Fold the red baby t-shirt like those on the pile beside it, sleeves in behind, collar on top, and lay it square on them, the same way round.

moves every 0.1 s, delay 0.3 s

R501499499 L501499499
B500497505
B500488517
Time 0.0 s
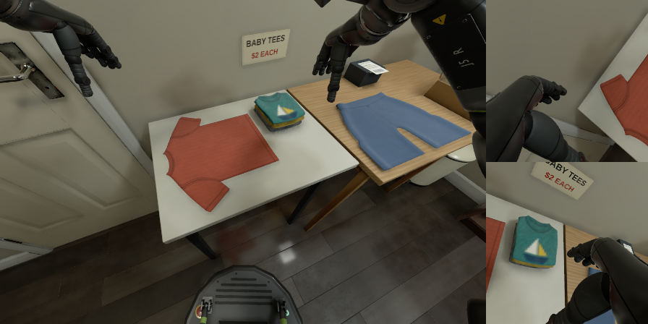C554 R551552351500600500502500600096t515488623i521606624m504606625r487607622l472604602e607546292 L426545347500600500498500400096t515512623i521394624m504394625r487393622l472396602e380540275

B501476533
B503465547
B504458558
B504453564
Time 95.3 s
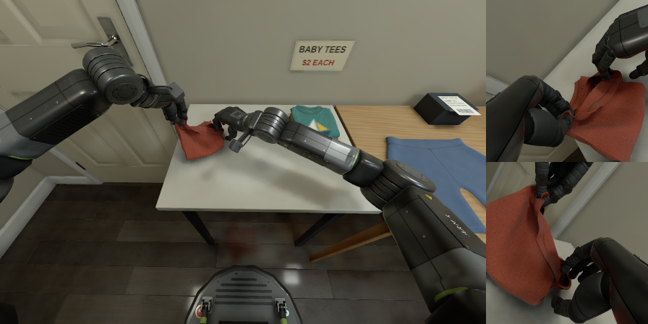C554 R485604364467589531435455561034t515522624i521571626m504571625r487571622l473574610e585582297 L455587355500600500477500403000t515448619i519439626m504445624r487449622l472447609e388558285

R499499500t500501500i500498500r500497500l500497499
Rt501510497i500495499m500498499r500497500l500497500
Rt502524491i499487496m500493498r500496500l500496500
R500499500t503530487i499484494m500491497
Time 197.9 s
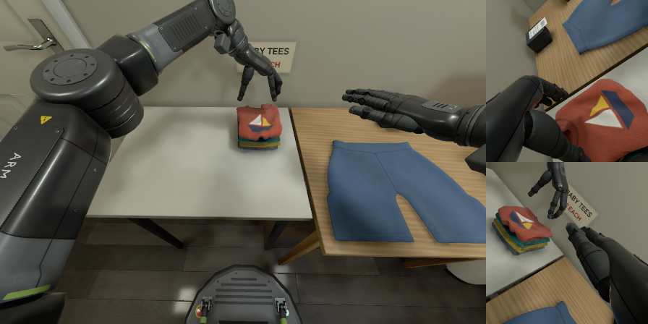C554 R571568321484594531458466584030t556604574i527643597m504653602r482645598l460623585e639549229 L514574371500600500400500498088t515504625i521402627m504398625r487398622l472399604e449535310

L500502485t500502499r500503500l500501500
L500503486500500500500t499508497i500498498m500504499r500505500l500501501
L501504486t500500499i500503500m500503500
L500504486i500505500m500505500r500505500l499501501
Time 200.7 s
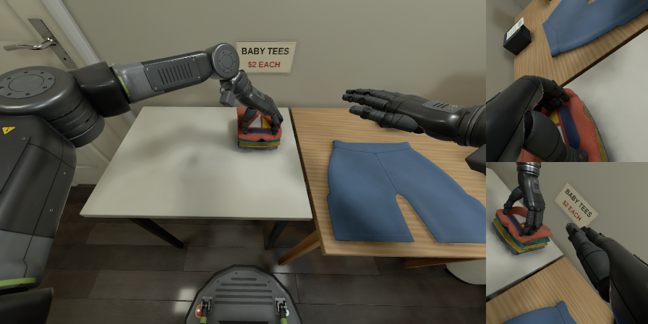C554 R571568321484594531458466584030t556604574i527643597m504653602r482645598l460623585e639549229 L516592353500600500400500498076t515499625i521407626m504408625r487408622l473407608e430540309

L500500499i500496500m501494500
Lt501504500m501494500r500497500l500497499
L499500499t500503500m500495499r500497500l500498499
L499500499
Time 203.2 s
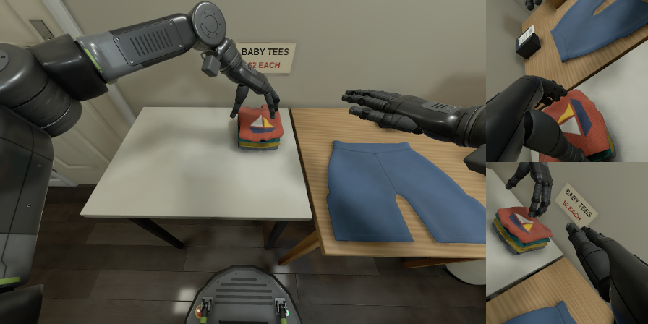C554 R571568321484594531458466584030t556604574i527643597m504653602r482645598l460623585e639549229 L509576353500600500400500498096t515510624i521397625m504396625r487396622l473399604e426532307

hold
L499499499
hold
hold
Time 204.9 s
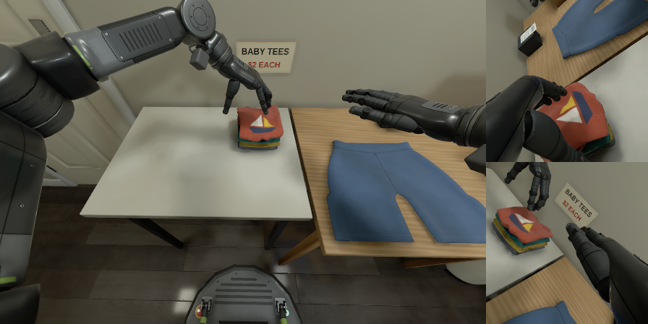C554 R571568321484594531458466584030t556604574i527643597m504653602r482645598l460623585e639549229 L504575356500600500400500498096t515510624i521396625m504396625r487396622l473399604e423532306

L487505507
L488506507501499500500
L489507506
L489507506500499500500e499501500
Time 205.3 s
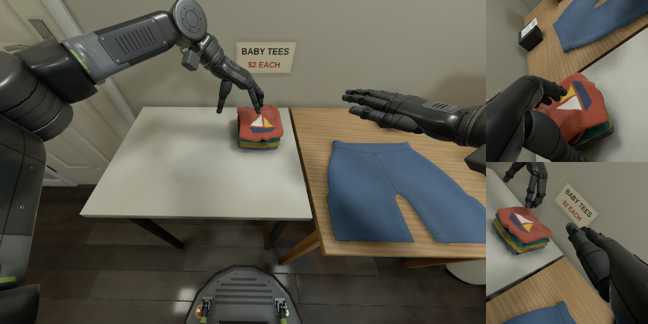C554 R571568321484594531458466584030t556604574i527643597m504653602r482645598l460623585e639549229 L499577359500600500400500497096t515510624i521396625m504396625r487396622l473399604e422534306

L490508506e498503499
L491508505500499500500e498506500
L492511504e499507501
L493510504
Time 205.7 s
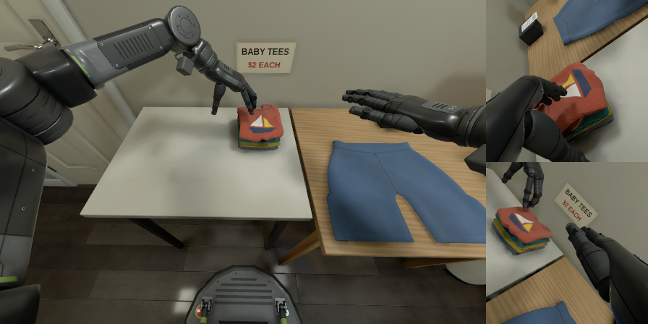C554 R571568321484594531458466584030t556604574i527643597m504653602r482645598l460623585e640550229 L494580362500600500400500496096t515510624i521396625m504396625r487396622l473399604e420536306

L494512504
L496513503
L498512501
L498510500
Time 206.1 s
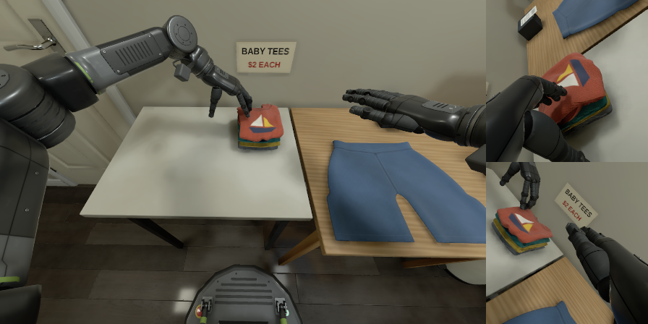C554 R571568321484594531458466584030t556604574i527643597m504653602r482645598l460623585e639550229 L492585364500600500400500495096t515510624i521396625m504396625r487396622l473399604e420538306

L498509499
L498508499
L498507499
L498504499
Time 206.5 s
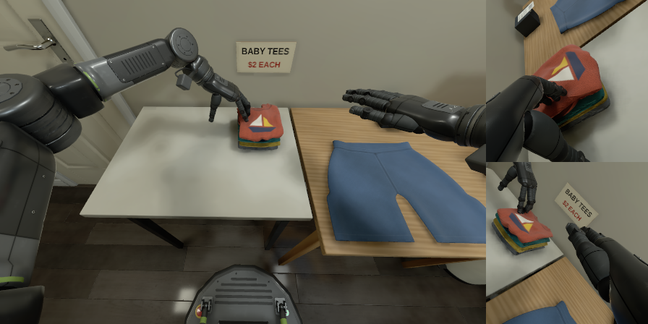C554 R571568321484594531458466584030t556604574i527643597m504653602r482645598l460623585e639550229 L491590365500600500400500495096t515510624i521396625m504396625r487396622l473399604e419541306

L497503499
Lm499500500
L497503499
L496503499r501499500
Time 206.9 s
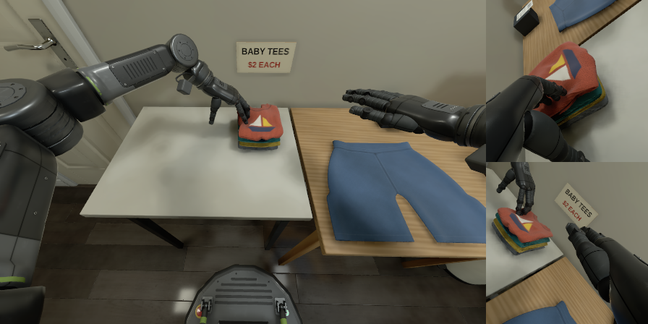C554 R571568321484594531458466584030t556604574i527643597m504653602r482645598l460623585e640550229 L490592365500600500400500495096t515510624i521395625m504395625r487396622l473399604e419543306

L496503499i500501500
Li500502501m499502501
Lm499503501
Lr500501500
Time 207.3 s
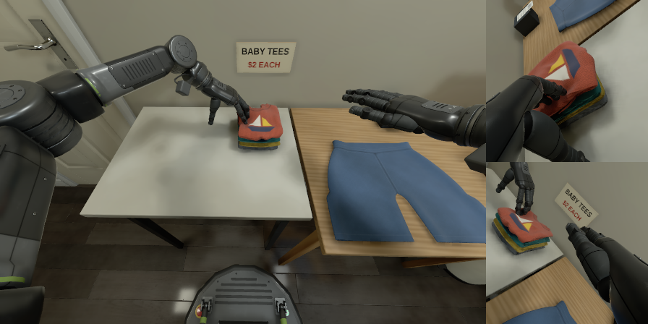C554 R571568321484594531458466584030t556604574i527643597m504653602r482645598l460623585e639549229 L490593365501600500400501495096t515510624i521395624m504394625r487395622l473399604e418543306

Lm499504501
hold
Lm499504501
Lm499505501
L497501499
L497498499
L497494499m500505501
L498490499
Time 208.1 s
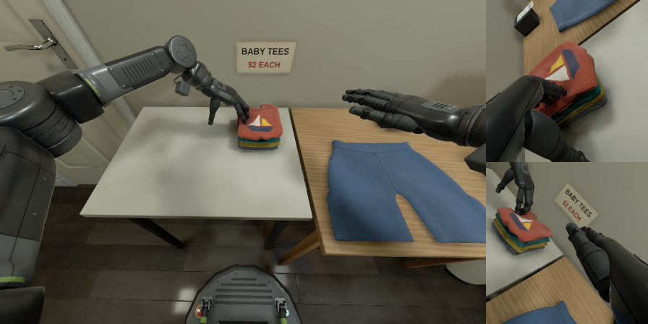C554 R571568321484594531458466584030t556604574i527643597m504653602r482645598l460623585e639549229 L490593365501600500400501495096t515510624i521396625m504394625r488395622l473399604e418543306

L498487499e502490499
L499486498500500500500
L498485498500499499500t500501500i500499500m500498500l499498499
L496486497500498498500m500496500
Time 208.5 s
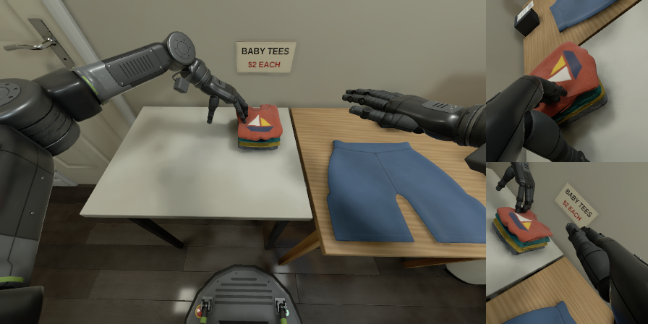C554 R571568321484594531458466584030t556604574i527643597m504653602r482645598l460623585e640549229 L489591365500600500400500495096t515510624i521397625m504398626r488395622l473399604e418542306

L492485496501497497500i500499500r500499500
L489485494501496496500l500499499
L486485492500496496500i500498499m500498499l500499499
L484486491500496496500t500501500
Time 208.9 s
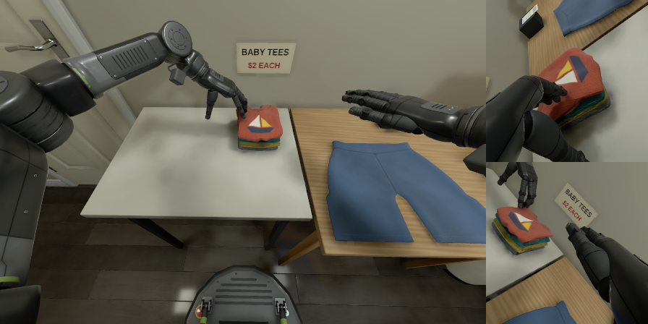C554 R571568321484594531458466584030t556604574i527643597m504653602r482645598l460623585e639550229 L488585365501600500400501494096t515511623i521396625m504397626r488395622l472397603e417539305

L483488490500497496500r500499500
L483490490500496496500i500499500e479498488
L483492490501495496500e478497486
L483493490501495496500
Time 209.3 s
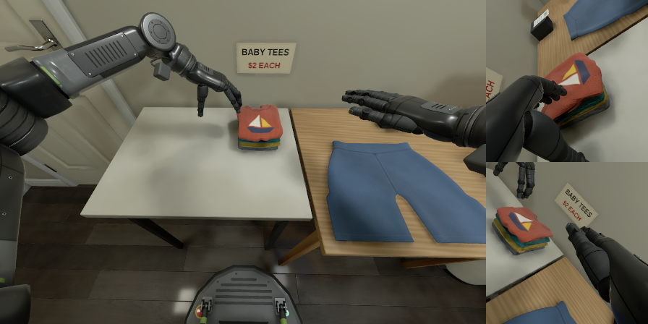C554 R571568321484594531458466584030t556604574i527643597m504653602r482645598l460623585e640550229 L484580362507600501401507488096t515511623i521395624m504394625r488394622l472399604e409538301

L484494490501495496500
L484495490501495496500
L483496490501494496500
L483496490501494496500
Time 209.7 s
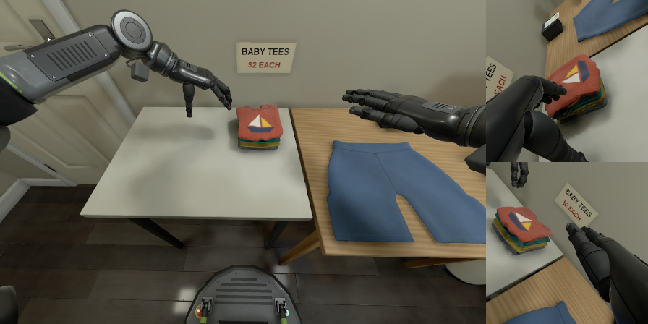C554 R571568321484594531458466584030t556604574i527643597m504653602r482645598l460623585e640550229 L477576358512599503403513481096t515512623i521394624m504394625r488393621l472399604e399537295

L484496490501495496500
L485497490501495497500
L485497490501496497500
L486497491501496497500e487500485
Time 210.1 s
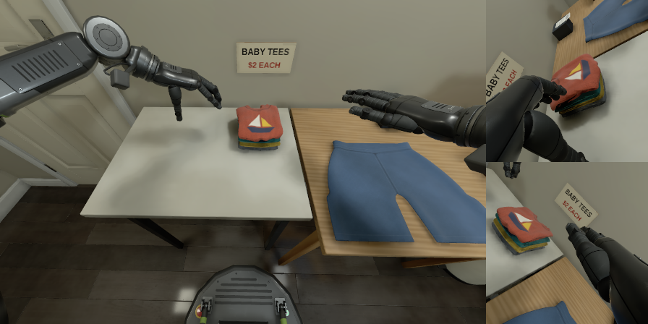C554 R571568321484594531458466584030t556604574i527643597m504653602r482645598l460623585e640550229 L470574354518598506405519473096t515512623i521394624m504394625r488393621l472399604e390539288

L486498491500496497500
L488498491500496497500
L489499492501497497500
L491499494501498498500
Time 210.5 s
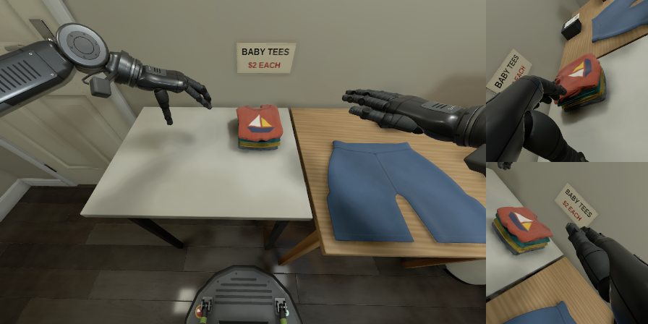C554 R571568321484594531458466584030t556604574i527643597m504653602r482645598l460623585e640550229 L464574351522597509408524468096t515512623i521394624m504394625r488393621l472399604e383540281

L493499495500498499500
hold
hold
hold
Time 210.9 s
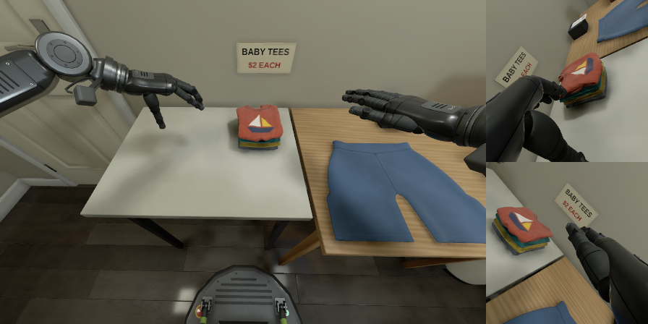C554 R571568321485594531458466584030t556604574i527643597m504653602r482645598l460623585e640549229 L460573348525596511411528464096t515512623i521394624m504394625r488393621l472399604e379541275

R495500502500501500500
R491500504 L499499499
R488501506500502500500
R487502508501503500500
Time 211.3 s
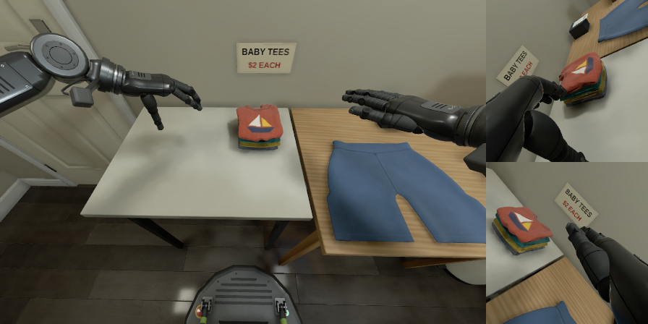C554 R571568321485594531458466584030t556604574i527643597m504653602r482645598l460623585e640549229 L459573348525596511412528462096t515512623i521394624m504394625r488393621l472399604e378541274

R485502509501503500500
R484502510501503500500
R482504510501503500500
R481504511501503500500
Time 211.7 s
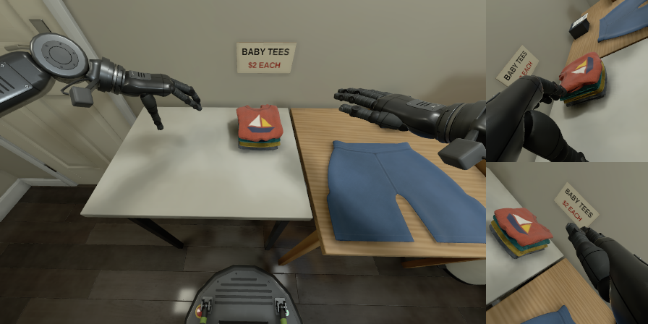C554 R567569324485594531460466585030t556604574i527643597m504653602r482645598l460623585e639545234 L459573348525596511411528463096t515512623i521394624m504394625r488393621l472399604e378541274

R480505512500504500500
R480505514501504501500
R479505514501504501500e486481530
R479506514501504500500e484484532
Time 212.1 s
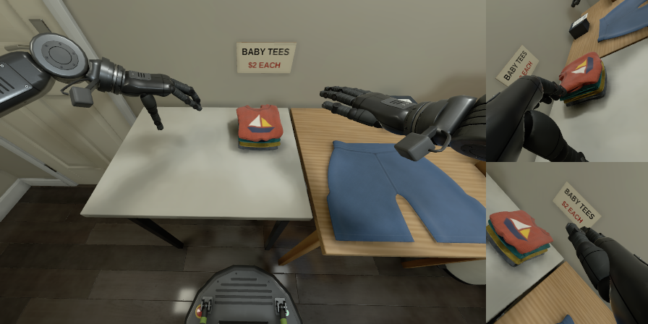C554 R560571329487594533464465587030t556604574i527643597m504653602r482645598l460623585e637538244 L459573347525596511411528463096t515512623i521394624m504394625r488393621l472399604e378541274

R478507514501504500500e482486533
R477508514501505500500e480491535
R477508515501505500500e480493534
R477509515501504500500e478495533
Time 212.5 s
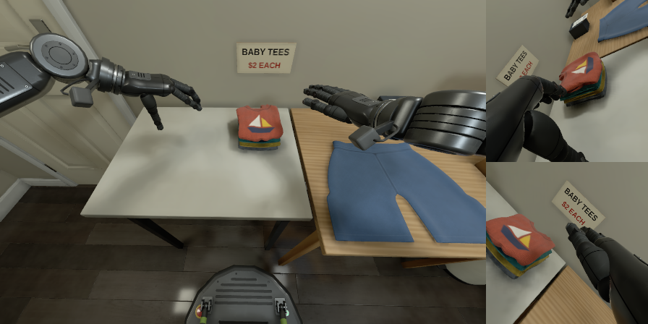C554 R551573336489593534470464588030t556604574i527643597m504653602r482645598l460623585e632530257 L459573347525596511411528463096t515512623i521394624m504394625r488393621l472399604e378541274

R477509515501505500500
R477509515501505500500
R476509516502505501500
R475510517502505501500
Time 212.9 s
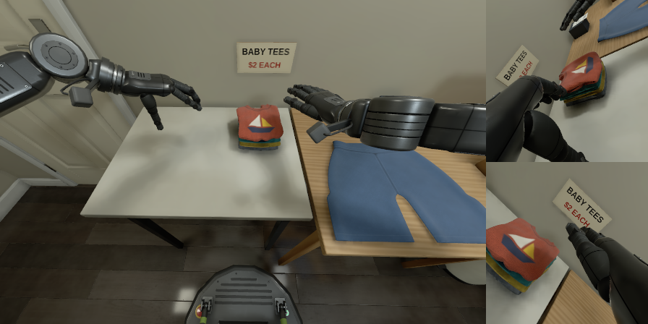C554 R541578343491593535476464590030t556604574i527643597m504653602r482645598l460623585e623527271 L459573347525596511411528463096t515512623i521394624m504394625r488393621l472399604e378541274

R475511517501505500500
R476510516501505500500
R477511516501505500500
R479512515502505500500e471505521
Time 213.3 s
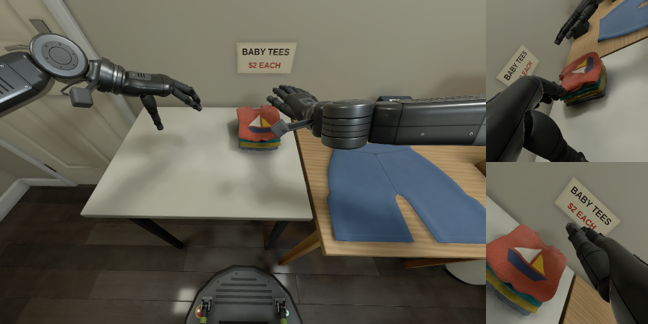C554 R531582350493592537483462591030t556604574i527643597m504653602r482645598l460623585e612527285 L459573347525596511411528463096t515512623i521394624m504394625r488393621l472399604e378541274

R481512513502504500500
R484513511501504500500
R487513509501504500500
R490513506501504501500
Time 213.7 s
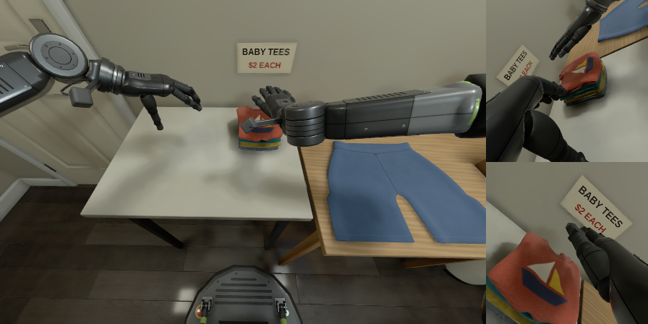C554 R521587357496592539490461592030t556604574i527643597m504653602r482645598l460623585e599529295 L459573347525596511411528462096t515512623i521394624m504394625r488393621l472399604e378541274

R493514504501503500500
R495515503
R497515503
R498515502
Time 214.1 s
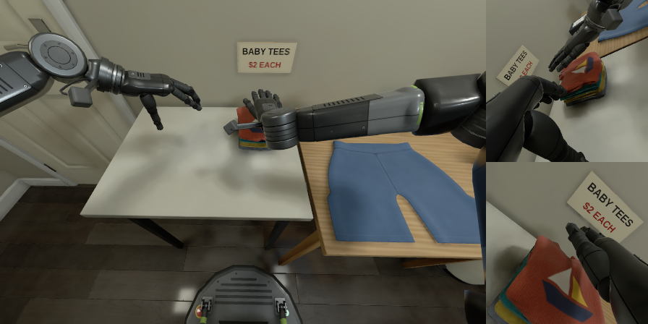C554 R515593362498592540496460591030t556604574i527643597m504653602r482645598l460623585e590533300 L459573347525596511412528463096t515512623i521394624m504394625r488393621l472399604e379541274

R499513500
R500512499 L501499499
R500507500
R500504500
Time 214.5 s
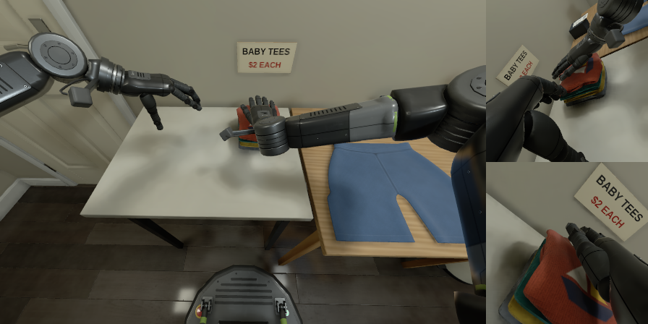C554 R513600363499591540497460591030t556604574i527643597m504653602r482645598l460623585e587537303 L459573347525596511412528462096t515512623i521394624m504394625r488393621l472399604e379541274

R501502499
R501503499
R501503499
R501504499
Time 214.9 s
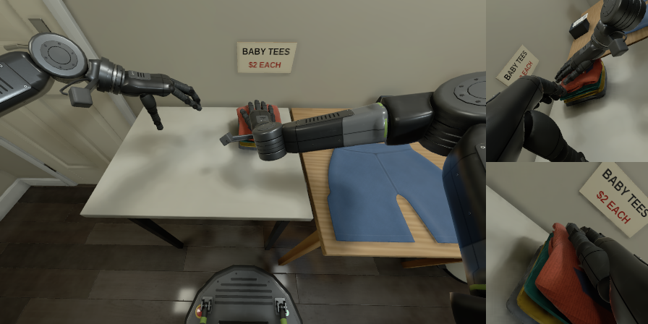C554 R513604364499591540496460591030t556604574i527643597m504653602r482645598l460623585e586540303 L459573347525596511412528463096t515512623i521394624m504394625r488393621l472399604e379541274

R501504499
R501504499
R501504499
R501504499
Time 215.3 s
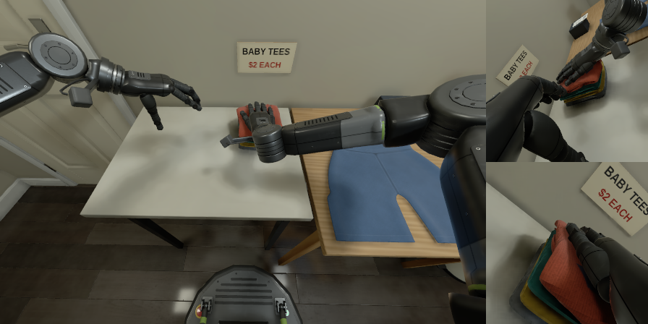C554 R513606364499591541496459591030t556604574i527643597m504653602r482645598l460623585e586541303 L459573347525596511412528463096t515512623i521394624m504394625r488393621l472399604e379541274

R500503499
hold
R501500499
hold
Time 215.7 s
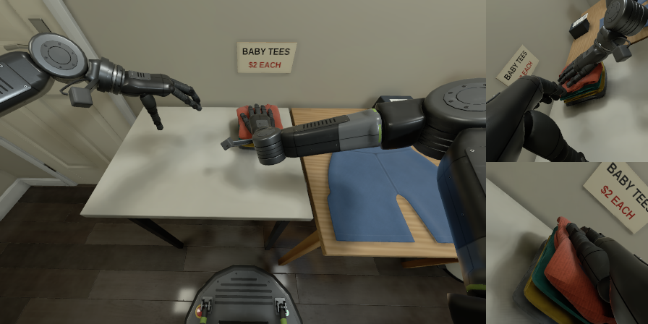C554 R513608364499591541496459591029t556604574i527643597m504653602r482645598l460623585e585543304 L459573347525596511412528463096t515512623i521394624m504394625r488393621l472399604e379541274

R501500499
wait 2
R501500499
R501501499
R501502499t499500500
hold
R501502499
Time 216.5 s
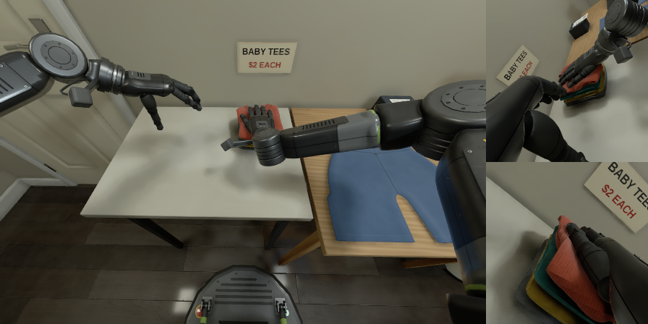C554 R513609364499591541496459591029t556604574i527644597m504653602r482645598l460623585e585543304 L459573347525596511412528463096t515512623i521394624m504394625r488393621l472399604e379541274

hold
Rt501500501
hold
hold
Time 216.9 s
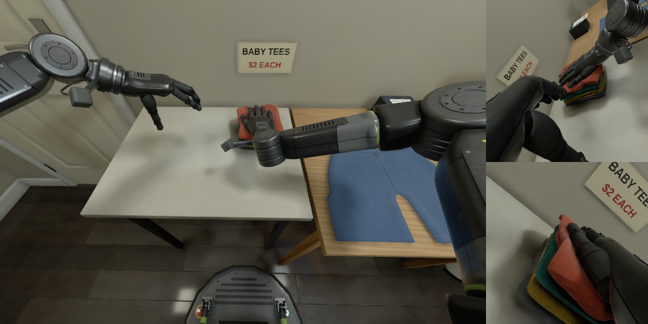C554 R513610364499591541496459591029t555604574i527644597m504653602r482645598l460623585e585544304 L459573347525596511412528463096t515512623i521394624m504394625r488393621l472399604e379541274

R501496499
R501491499
R501486500
R501482500
R501480499
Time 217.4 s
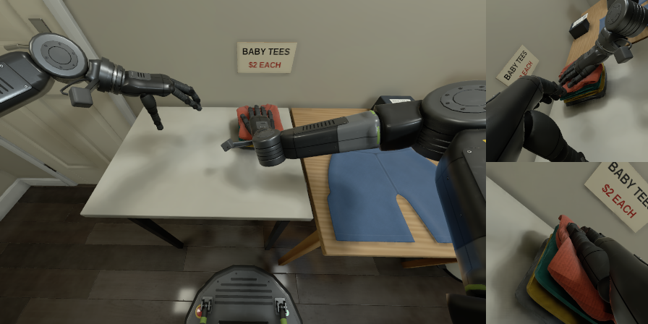C554 R513609363499591541496459591029t555604574i527644597m504653602r482645598l460623585e585543304 L459573347525596511412528463096t515512623i521394624m504394625r488393621l472399604e379541274

R501481498
R503480496500498500500
R505480493500497500500
R509479489500497501500
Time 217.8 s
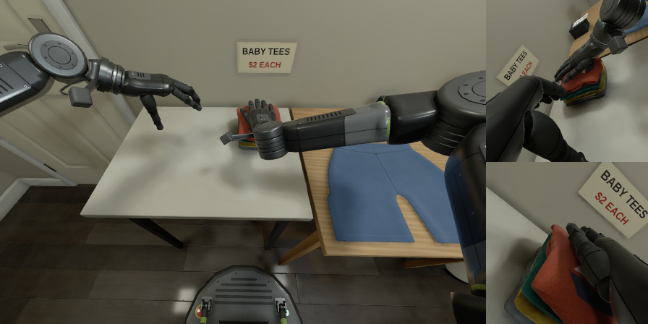C554 R513602363499591541496459591030t555604575i527644597m504653602r482645598l460623585e586539303 L459573347525596511412528463096t515512623i521394624m504394625r488393621l472399604e379541274

R512479484499496500500e519483488
R515480481499496500500e521484486
R517482480499496500500e523486484
R518486481499496500500
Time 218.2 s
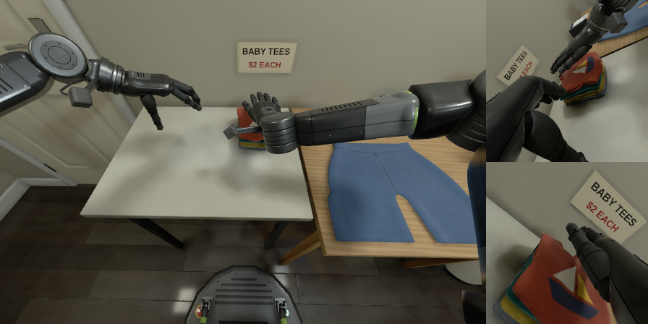C554 R515594360497592540493460591030t555604575i527644597m504653602r482645598l460623585e591534300 L459573347526596511412528463096t515512623i521394624m504394625r488393621l472399604e379541273

R519488482499496500500
R519490483499496500500
R519490484499496500500
R520491483499496500500
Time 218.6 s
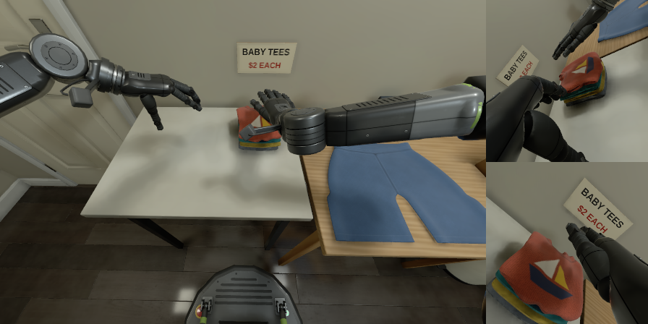C554 R522587352495592539487461591030t555604575i527644597m504653602r482645598l460623585e600528294 L459573347526596511412528463096t515512623i521394624m504394625r488393621l472399604e378541274

R522491483499496500500
R523492484499496499500
R523493484499496499500
R522493483499496500500
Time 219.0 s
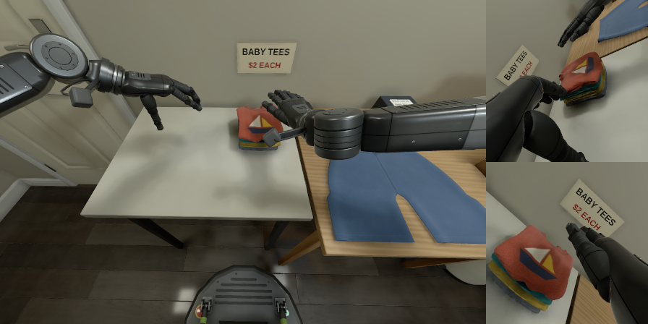C554 R530583345492592538482462591030t555604575i527644597m504653602r482645598l460623585e611527285 L459573347526596511412528463096t515512623i521394624m504394625r488393621l472399604e378541274

R522494484498497500500
R523494485499497500500
R523495485499496500500
R523496485499496500500
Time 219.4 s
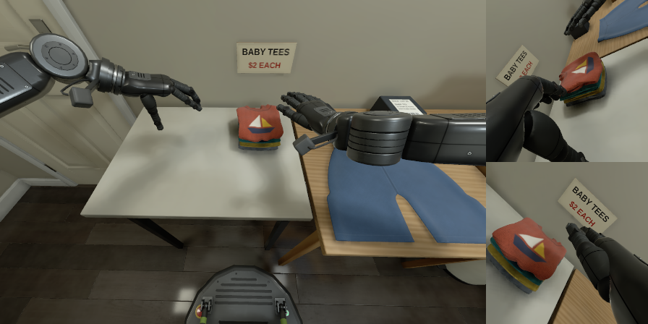C554 R539581338491593536476463590030t555604575i527644597m504653602r482645598l460623585e622528274 L459573347525596511412528463096t515512623i521394624m504394625r488393621l472399604e378541274

R522496486499497500500e515507469
R520497487499497500500
R519497488
R518498490499498499500
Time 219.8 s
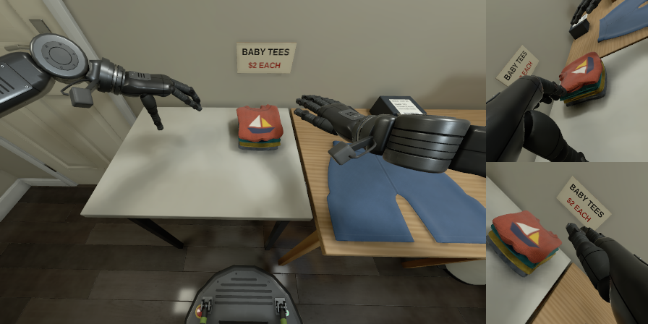C554 R549579332489593534471464589030t555604575i527644597m504653602r482645598l460623585e631532260 L459573347525596511412528463096t515512623i521394624m504394625r488393621l472399604e378541274

R517498491499498499500
R515499492500498500500
R512499493500498500500
R507499495
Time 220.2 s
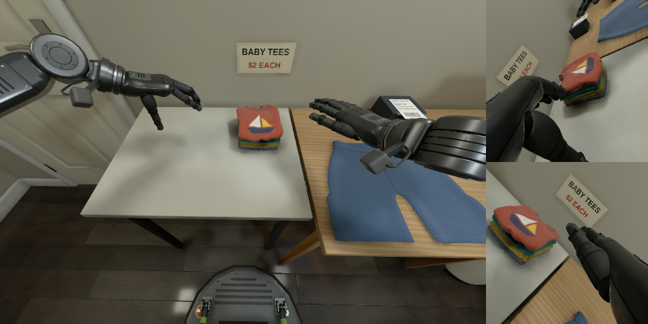C554 R557578328488594533468465588030t555604575i527644597m504653602r482645598l460623585e636536248 L459573347525596511411528463096t515512623i521394624m504394625r488393621l472399604e378541274

hold
hold
hold
hold
